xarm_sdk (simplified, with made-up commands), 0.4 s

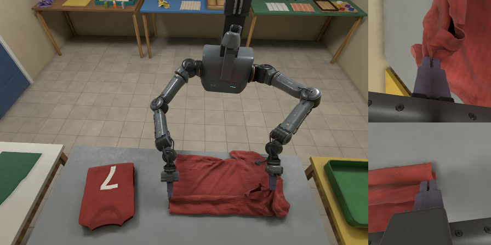R 811 -258 840, 79 11 -61, 14 -99 0, 2. L 724 278 889, 76 6 -65, -64 -5 -76, 3. Base. Camera 1213 -123 1937, -64 -9 -76, -13 99 0
right.set_servo_cartesian([811.1, -257.6, 840.1, 180.0, -52.6, 8.3])
right.set_gripper_position(18)
left.set_servo_cartesian([723.6, 278.0, 888.8, -130.3, 0.1, -85.7])
left.set_gripper_position(24)
base.move(0.0, 0.0, 0.0)

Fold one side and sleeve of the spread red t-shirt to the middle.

right.set_servo_cartesian([791.5, -259.0, 826.5, 179.7, -49.2, 8.1])
right.set_gripper_position(15)
left.set_servo_cartesian([688.1, 276.2, 859.6, -132.0, 0.1, -86.0])
left.set_gripper_position(12)
